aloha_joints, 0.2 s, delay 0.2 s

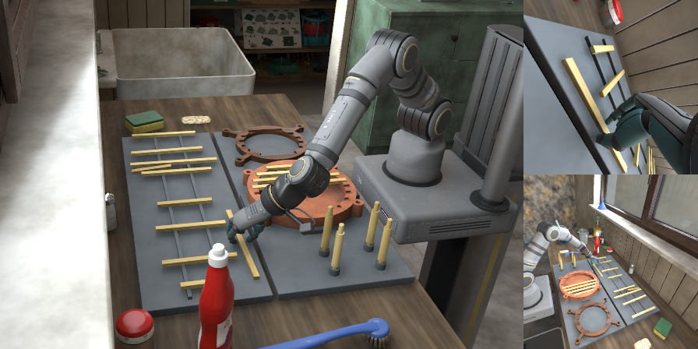R joints -27 38 6 95 -67 43 72, 536 177 31, 1 -39 -92, 100 3 0, 10, tips 12 23 105, 13 55 105, 5 37 62. Torso joints 539. Base. Camera 793 1138 779, -25 -82 -51, -97 25 6
[-0.479, 0.660, 0.112, 1.663, -1.173, 0.744, 1.263, 0.12, 0.012, 0.023, 0.105, 0.013, 0.055, 0.105, 0.005, 0.037, 0.062, 0.539, 0.000, 0.000, 0.000]

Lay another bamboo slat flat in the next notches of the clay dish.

[-0.479, 0.664, 0.110, 1.662, -1.176, 0.741, 1.266, 0.02, 0.012, 0.029, 0.105, 0.013, 0.050, 0.105, 0.005, 0.037, 0.062, 0.539, 0.000, 0.000, 0.000]
